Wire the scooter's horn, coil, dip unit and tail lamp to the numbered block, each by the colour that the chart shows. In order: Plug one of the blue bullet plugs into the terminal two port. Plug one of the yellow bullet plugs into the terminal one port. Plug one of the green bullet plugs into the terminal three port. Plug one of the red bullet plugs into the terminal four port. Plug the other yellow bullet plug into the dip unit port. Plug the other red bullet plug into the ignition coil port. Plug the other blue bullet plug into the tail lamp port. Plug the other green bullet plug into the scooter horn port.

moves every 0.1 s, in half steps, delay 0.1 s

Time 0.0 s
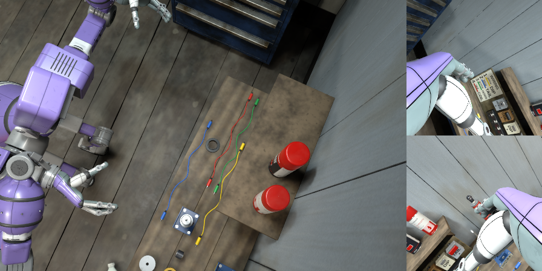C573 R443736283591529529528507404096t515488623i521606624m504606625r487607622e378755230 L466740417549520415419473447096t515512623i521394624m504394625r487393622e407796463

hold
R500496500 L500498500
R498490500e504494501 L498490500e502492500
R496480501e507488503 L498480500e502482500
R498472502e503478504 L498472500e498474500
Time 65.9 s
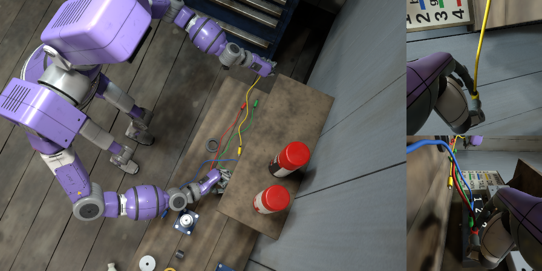C573 R537818297587547483535465587002t517535607i518557609m506546562r490543555e421774276 L581821424565551556435500576002t519467607i521445609m506455562r489457556e475771454

hold
Rt502515492i503487492m500499501r500500501
Rt502517490i503485491 Lt500490494i500512492
Rt503519488i504483489
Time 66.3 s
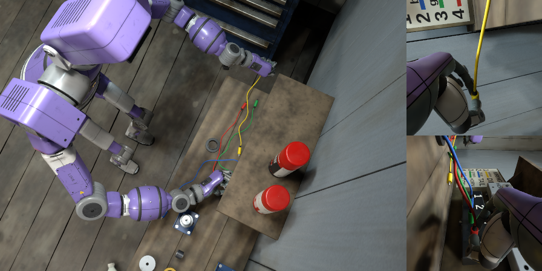C573 R538818296587547483535465587002t518535607i518557608m506545562r490543555e421774276 L581821424565551556435500576002t519467607i521445609m506455562r489457556e474771454

R504500498t503522485i505480486
R505502497t503524483i505479484
R507502497
R509500496t503524484
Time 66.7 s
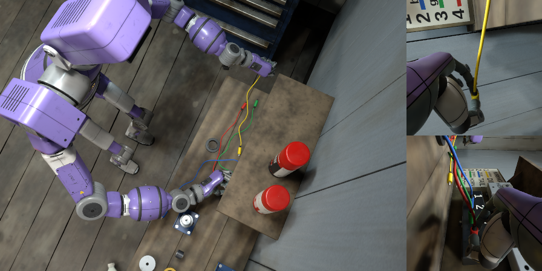C573 R538818296587547483535465587001t518535607i518557608m506545563r490544556e422774276 L581821424565551556435500576002t518467607i522445609m506455562r489457556e475771454

R511500495
hold
R510500493
R510500493509500496500
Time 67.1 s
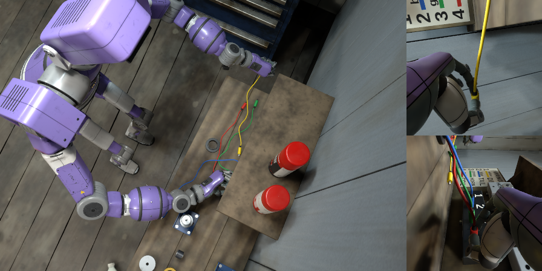C573 R539818296587547484535465587001t518535607i518557608m506545563r490544556e422774276 L581820424565551556435500576002t518467607i522445609m506455562r489457556e474771454

R510500493516500491500
R510500493503500497500
R513498494485502507500 Lt502491495i499513492
R514498496476502511500
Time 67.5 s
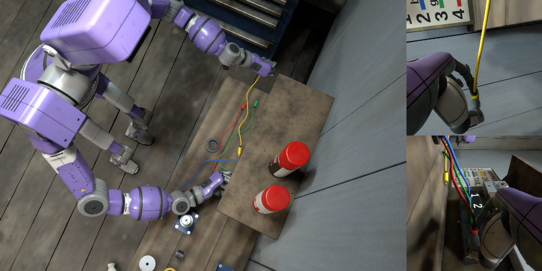C573 R539818296588546486534462586001t518535607i518557608m506545563r490544556e422774277 L581821424565551556435500576002t518467607i522445609m506455562r489457556e475771454

R513498494478500510500
R510498493495500503500
R508498494515500493500 Lt502490494i502512493
R506500495524500489500
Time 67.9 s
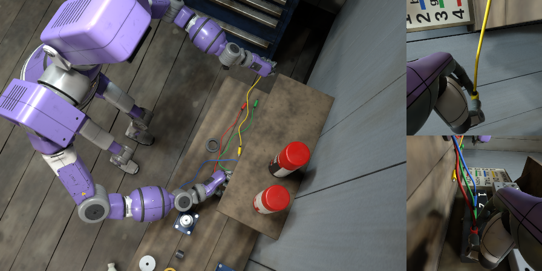C573 R540818295586548481536470589001t518535607i519557608m506545563r490544556e423773276 L581821424565551556435500576003t519467607i519445609m506455562r489457556e475771454

R506500495522500490500
R506500495504502498500
R509500496485502507500
R509498496478500510500
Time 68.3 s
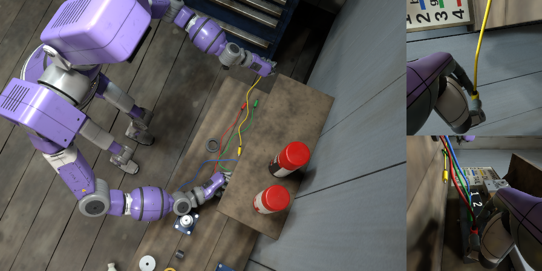C573 R540818295587546485535462586001t518535607i518557608m506545563r490544556e423774277 L581821424565551556435500576003t520467607i519445609m506455562r489457556e475771454

R509498496482500508500
R511500495496500502500
R510500493510500493500
hold
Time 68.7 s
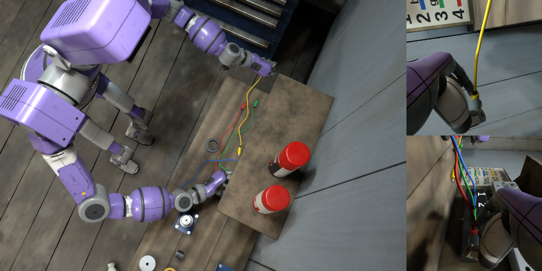C573 R540818295586548482536469588001t518535607i519557608m506545563r490544556e424773276 L581820424565551556435500576003t520467607i519445609m506455562r489457556e474771454

R508500494504502498500 Lt499490494
R505500496
R500500500
R496500502
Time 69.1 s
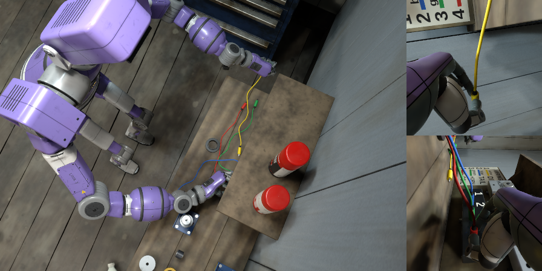C573 R540818295587547483536466587001t518535607i519557608m506545563r490544556e423774277 L581821424565551556435500576003t519467607i519445609m506455562r489457556e475771454

R496500502
R496500502t502520486i504481487
Rt501517489i503484490m500501499r500500499
hold
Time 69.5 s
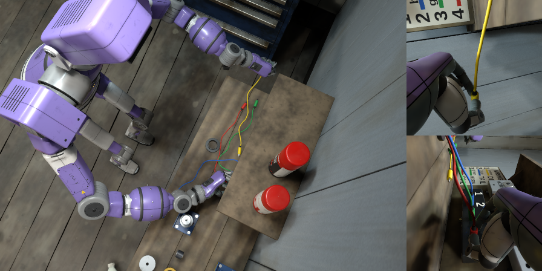C573 R540818295587547483536466587001t518535607i519557609m506545563r490544556e423774276 L581821424565552556435500576003t519467607i519445609m506455562r489457556e475771454

Rt502520487i504482487
Rt503522485i504480485m500500501r500500501
Rt503524483i504478483
R498500501i505478483
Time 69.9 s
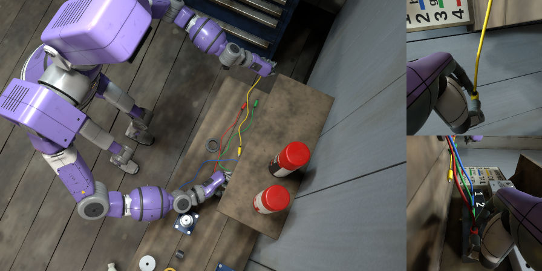C573 R540818295587547483536466587001t517535607i518557609m506546562r490543555e422774276 L581821424565552556435500576003t519467607i519445609m506455562r489457556e475771454

R500500500t503519488i504483488
Rt501507497i501493497
Rt500499500i500501500
Rt500498500
Rt500498500i500502500
Rt500498500i499503500
Rt500494500i499507499m500499501r500499501
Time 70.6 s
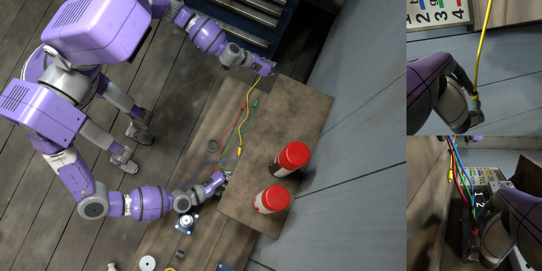C573 R540818295587547483536466587004t517533607i518559609m506546563r490544556e423774277 L581821424565552556435500576003t519467607i519445609m506455562r489457556e475771454

Rt500493501i499508499m500499505r500498504
Rt501496500m500500506r500497507
Rt501499499i500502500m500500506r500498507
Rm500500505r500499505
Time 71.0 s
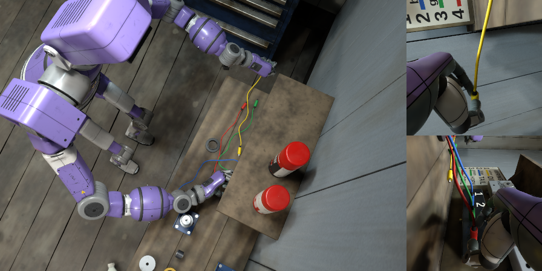C573 R540818295587547483536466587014t517527607i517567608m506545568r490541561e423774276 L581821424565551556435500576003t519467607i519445609m506455562r489457556e475771454

Rm500499505r500500503
Rr500500502
hold
hold
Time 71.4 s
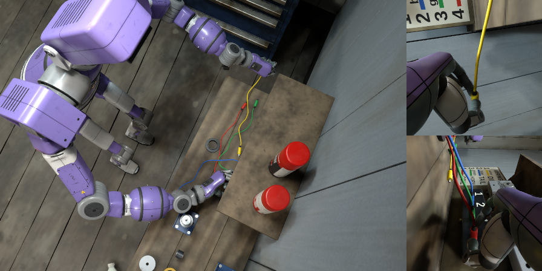C573 R540818295587547483536466587013t517527606i517567608m506544574r490540566e423774276 L581821424565551556435500576003t519467607i519445609m506455562r489457556e475771454

R482484508
R467470520t500497500i500502499
R468470530499508503500t499495500i499505499
R478480539495516504500
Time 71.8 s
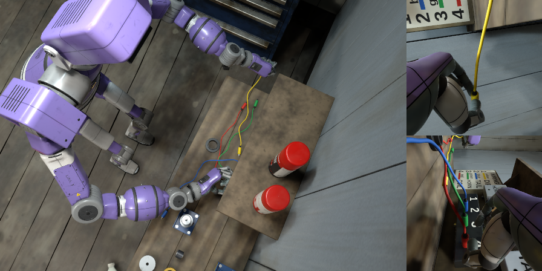C573 R535813299586548481538466586017t517525606i517569607m506544574r490540566e417773273 L581821424565551556435500576003t519467607i519445609m506455562r489457556e475771454

R491492548493526508500 Lt499490494i502512492
R503502549492532510500
R509506553492536510500e521530550
R514508553492536510500e529534564
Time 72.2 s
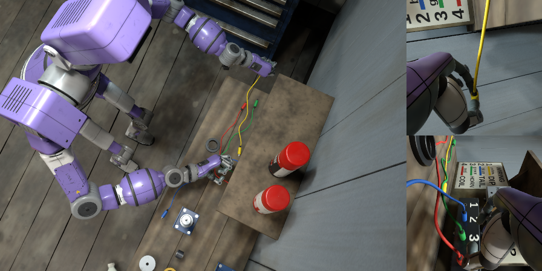C573 R534813309575552459559475577021t516522606i517572607m506544574r490540566e417778280 L581821424565551556435500576002t516466607i522445609m506455562r489457556e474771454

R518508549492536510500e537534575
R522510547492536510500e543532584
R528510547490536511500
R531510543490536511500 Lt503491495i499512492
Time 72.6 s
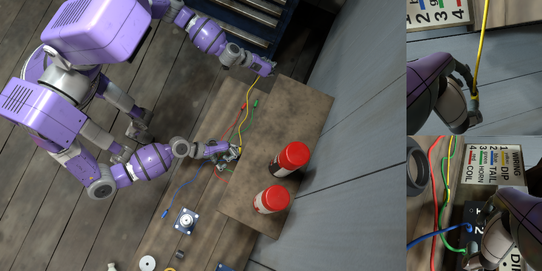C573 R538815318557554438579485559021t516522606i517572607m506544574r490540566e427784298 L581821424565552556435500576002t516466607i522445609m506455562r489457556e474771454

R533510542492536510500
R533512542492536512500e571486593
R534510540492534512500e581468580
R531508534493530508500e576460569
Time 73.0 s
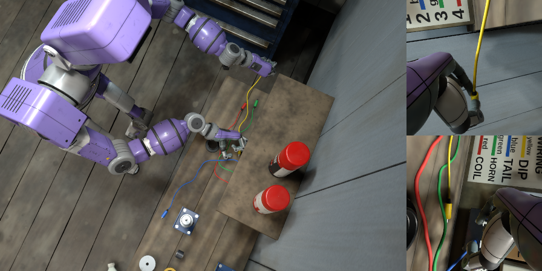C573 R544818326534553422593495537021t516522606i517572607m506544574r490540566e442782317 L581821424565551556435500576002t518467607i519445609m506455562r489457556e474771454

R524506529494524507500e562462557
R513504518496516506500e543470540
R507502510
hold
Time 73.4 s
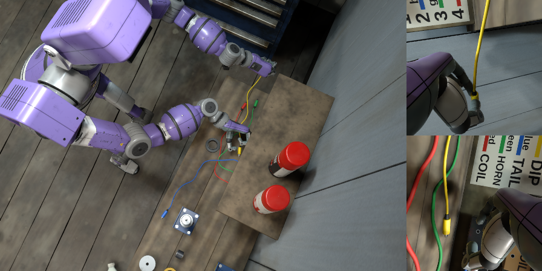C573 R547819330521551417597500524021t516522606i517572607m506544574r490540566e451775327 L581821424565551556435500576002t518467607i519445609m506455562r489457556e475771454

R500500500500500500500
hold
R500504500
R501524502e508494503
R503542501e517486508
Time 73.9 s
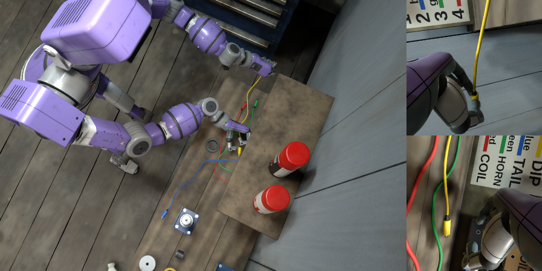C573 R547820331521551417597500524021t516522606i517572607m506544574r490540566e452774327 L581821424565552556435500576002t518467607i519445609m506455562r489457556e474771454

R502544499e518484511
R502538499e517484514
R500536500e516484517
R500528500e515486517
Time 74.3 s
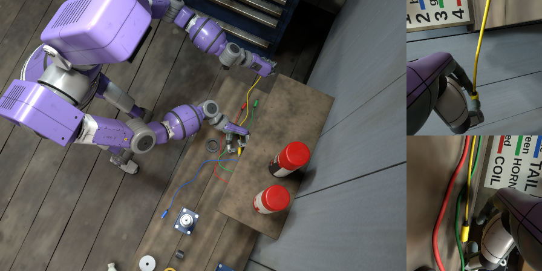C573 R548829330521551417597500524021t516522606i517572607m506544574r490540566e456771330 L581821424565551556435500576002t518467607i519445609m506455562r489457556e474771454

R500516500e508492512
Re503498503
hold
R500502500500502500500t502502500i500498500
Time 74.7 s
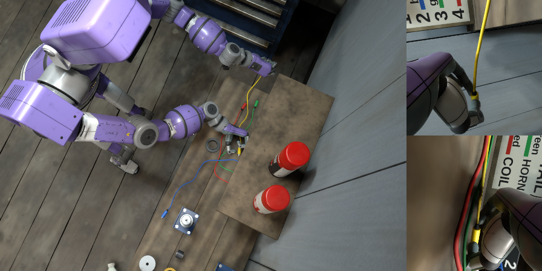C573 R548831330521551417597500524020t515522606i517572607m506544574r490540566e457769332 L581821424565551556435500576002t518467607i519445609m506455562r489457556e474771454

Rt502505500i501496500
hold
Ri501496500
Ri500496500
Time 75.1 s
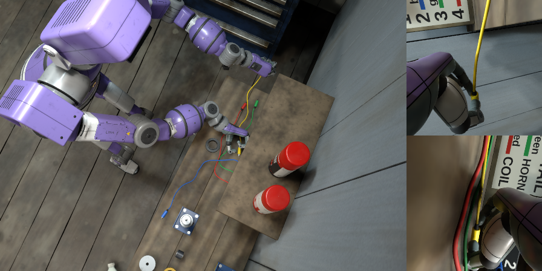C573 R548831331520551417597500523015t516526606i517568607m506544574r490540566e457769333 L581821424565551556435500576002t518467607i519445609m506455562r489457556e474771454

Ri500496500
R497504499t501502500i500496500
Rt501503500i500495500
R497504499501500502500t501504500
Ri500495500
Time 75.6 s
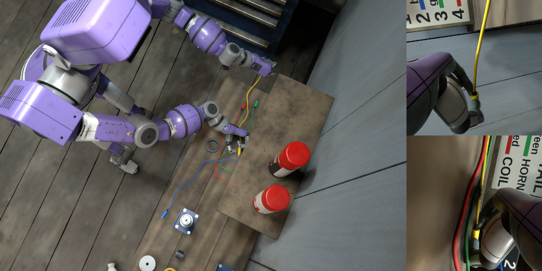C573 R548831331520551417597500524010t516529606i518564608m506544574r490540566e457769332 L581821424565551556435500576002t518467607i519445609m506455562r489457556e474771454

Rt501503500i501495500
Rt501503500i501495500
Ri501495500 Lt500490494
Rt501503500i501494499
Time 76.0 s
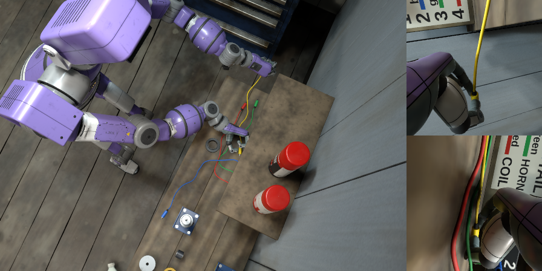C573 R548831331520552417597500524005t517533606i518561608m506544574r490540566e457769332 L581821424565551556435500576002t518467607i519445609m506455562r489457556e474771454

hold
Rt500501500i500499499
Rt501507496i502491495m500500499r500500499
Rt502516491i503483490m500500497r500500497
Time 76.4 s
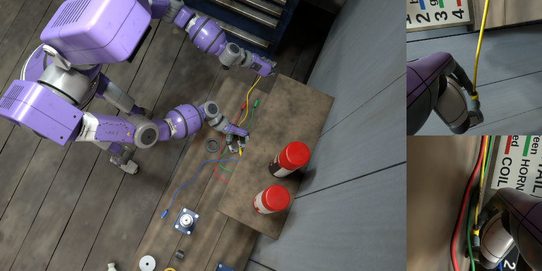C573 R548831331520552417597500523002t517534606i518559608m506544574r490540566e457769332 L581821424565551556435500576002t517467607i519445609m506455562r489457556e474771454

Rt503521486i505478485
Rm500500497r500500497
Rt503522486m500500497r500500497
Ri505478485m500500497
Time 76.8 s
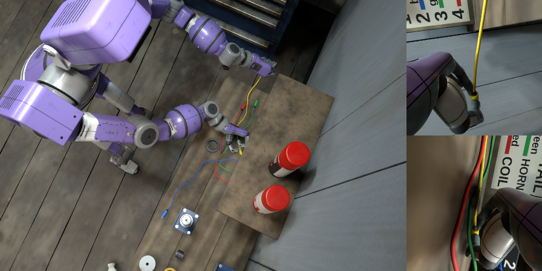C573 R548831331520552417597500523001t517535606i518558608m507544570r490540562e457769332 L581821424565551556435500576002t517467607i519445609m506455562r489457556e474771454

Rt504522485m500500497r500500497
Rm500500497
Rt504523484m500500497r500501497
R498504496 L498500496
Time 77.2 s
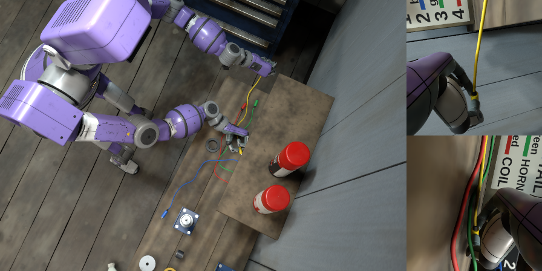C573 R548831331520552417597500524001t517535607i518558608m507544566r490541559e457769332 L581821424565551556435500576002t517467607i519445609m506455562r489457556e474771454

R498488496m500500497r500501498 L493498479498508501500
R498468496e500506458 L483496459496516500500
R498456496t503522485i505479485m500501498r500501499e504500447 L477494445493522499500
R496456495500496500500t503518488i504482488r500501499e501500449 L472494434493524499500
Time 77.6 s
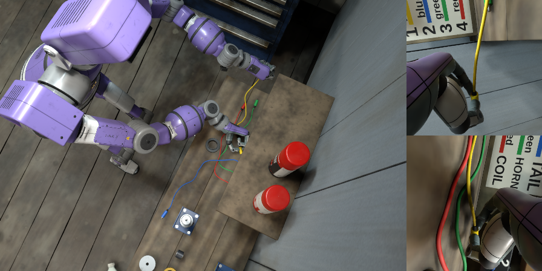C573 R548825330520552417597500524001t517535607i518557608m507544563r490542557e457770325 L578820416571553547443503582002t517467607i519445609m506455562r489457556e473771455

R489458485498492501500t503520486i505480486e489508437 L473492433493524499500
R480460472497486503500t503520487i505480487r500501499e478512420 L473492431490526498500
R469462457497478503500e466510397 L473492431490526498500t501489493i503514491
R462458447497472503500t503523484i505478484 L474490433493526499500t501491494i503513492
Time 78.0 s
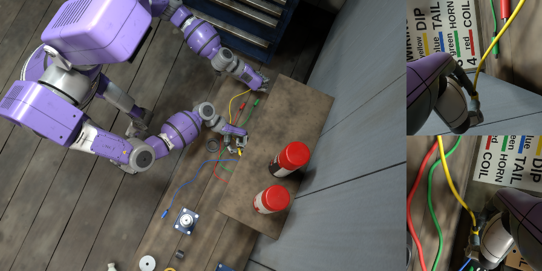C573 R544816325529551419594502534001t517535607i518557609m507545562r490543555e453772307 L572818400579554530460509591002t517467607i519445609m506455562r489457556e472771456

R457458440496468506500t503524483i505478483 L474492433493526499500
R458456438496468506500 L474494433493526499500
R459456440495468504500 L473494433491526500500
R458456438495468504500 L475492432491526500500
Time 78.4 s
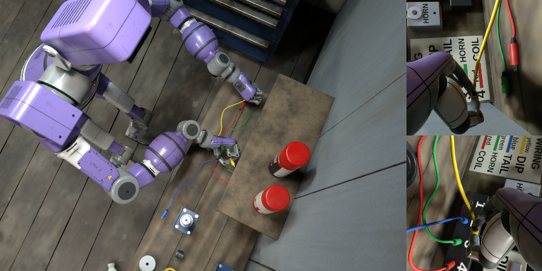C573 R535807312546550427582507556001t517535607i519557609m507545562r490543555e441768282 L566816384583555511478514597002t518467607i518445609m506455562r489457556e474771455

R458458438496468506500e448444401 L474492435493526499500
R459458440496468506500 L474492435492526497500
R462458441496470506500 L474492433490528498500
R466462450498474505500 L475492432491526500500
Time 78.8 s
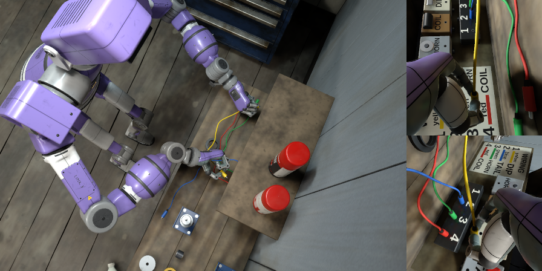C573 R526798300560551438567512574001t517535607i519557609m507545562r490543555e429756262 L561815369584553491498521598002t518467607i518445609m506455562r489457556e477771453

R474470459497480503500 L475494432493526499500t500489493i503514491
R485482472499486503500 L475494432493526499500
R493492485501492502500t503522485i504479485 L476494434491526500500
R497496495t503518488i504482488m500501499 L476492434491526500500
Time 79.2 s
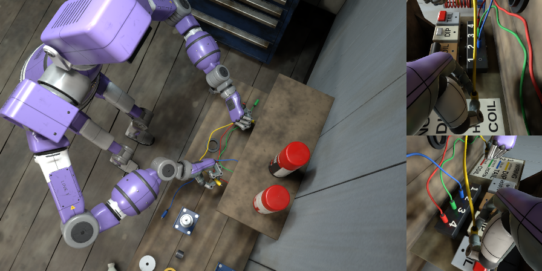C573 R522793294566551445557514581001t517535607i519557609m507545562r490543555e422748255 L555813353581551472517526595002t517467607i519445609m506455562r489457556e482770449

R500500500500500500500t502513492i502486492r499501499 L475492432491526500500t501490494i503513491
Rt502512493i502488493 L476492434493526499500t501490493
R500500500 L476494434493526499500t501491494
Rm500499501r500499501 L478494438493524499500
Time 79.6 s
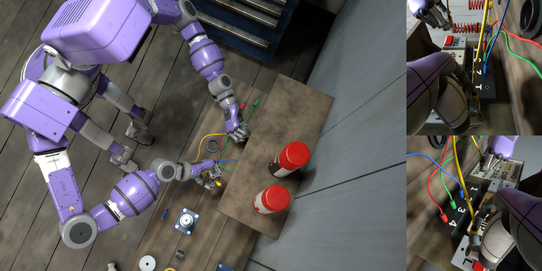C573 R522793294566551445557514581002t517535607i520557609m507546561r489544555e422748255 L549811337574548453535531588002t517467607i518445609m506455562r489457556e488770442

L483496448494520501500
L487496462496516500500
L493496479
hold
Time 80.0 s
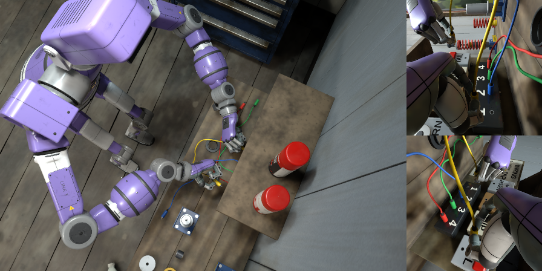C573 R522793294566551445558514581001t517535607i520557609m507545562r489543556e422747255 L546810329568546444545534583002t517467607i518445609m506455562r489457556e492770436

R500500500
hold
L503504501
L505522497
L510538493
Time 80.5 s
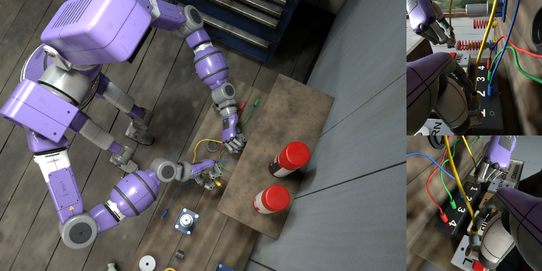C573 R522793294566551445557514581001t517535607i520557609m507545562r489543556e422747255 L547812328568546444545534583002t517467607i518445609m506455562r489457556e492770435

L512534492497500499500
L513524494
L509514496
L507504497
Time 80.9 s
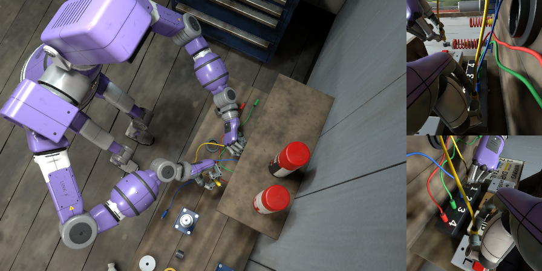C573 R522793294566551445557514581001t517535607i520557609m507545562r489543556e422747255 L549818327568545443545535582002t517467607i518445609m506455562r489457556e490773430

L515500493502498499500
L523498487
L516500492
L506500499
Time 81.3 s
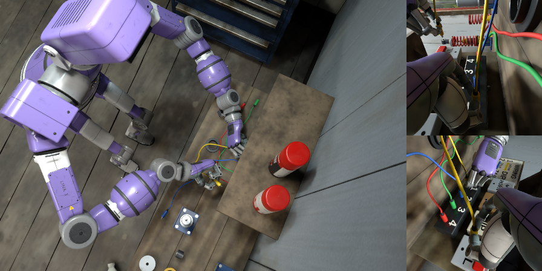C573 R522793294566551445558514581001t517535607i520557609m507545562r489543556e422747255 L552818325569545444545534583002t518467607i519445608m506455562r489457556e492773427

Lt500488493i503514490
Lt501486492i504516489
Lt501484490i504518487
Lt501482488i505520485
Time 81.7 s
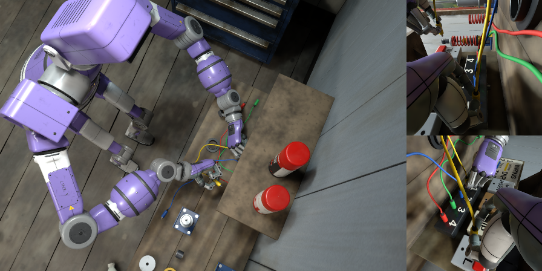C573 R522793294566551445557514581001t517535607i520557609m507545562r489543556e422747255 L552818325569546444545534583002t518467607i519445609m506455562r489457556e492773427

Lt501479486i505522483
Li506522482
L506500499
L508500498t502479485
